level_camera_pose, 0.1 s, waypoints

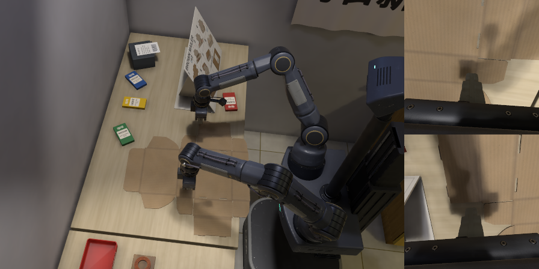R 73 1409 1080, 1 100 0, -4 0 -100, 0. L 30 1411 758, 0 100 -1, -4 -1 -100, 0. Base. Camera 1485, 5 81 58, 100 -6 0
R518852520501600500496500400000 L507853439500600499496499400000 B500500500

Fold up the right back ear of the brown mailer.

R510853519500600500495500400000 L507853439500600500495500400000
